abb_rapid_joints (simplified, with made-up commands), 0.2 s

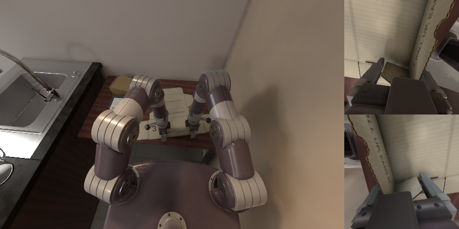R joints -13 63 2 107 1 8 -88, 427 -101 805, 1 0 -100, 98 18 1, 94. L joints -18 42 38 90 -1 9 -60, 394 81 807, 1 0 -100, -98 -18 -1, 93. Torso joints 759. Base. Head 3 57. Camera 13 4 1622, 54 3 -84, 5 -100 0
T_ROB_R: MoveAbsJ [-13.4,63.0,1.6,107.0,1.0,8.0,-87.9], v10, fine, tool0;
T_ROB_R: g_MoveTo 93.6;
T_ROB_L: MoveAbsJ [-18.1,42.2,38.2,90.2,-1.3,8.9,-60.1], v10, fine, tool0;
T_ROB_L: g_MoveTo 92.8;
Set_torso [759.3];
Set_base [0.0,0.0,0.0];
Set_head [3.0,57.0];

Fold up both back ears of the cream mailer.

T_ROB_R: MoveAbsJ [-12.4,63.5,1.2,105.7,1.0,9.1,-88.7], v50, fine, tool0;
T_ROB_L: MoveAbsJ [-16.7,42.8,37.8,89.5,-1.0,9.5,-61.9], v50, fine, tool0;
T_ROB_L: g_MoveTo 94.0;
Set_base [-0.1,0.1,0.0];
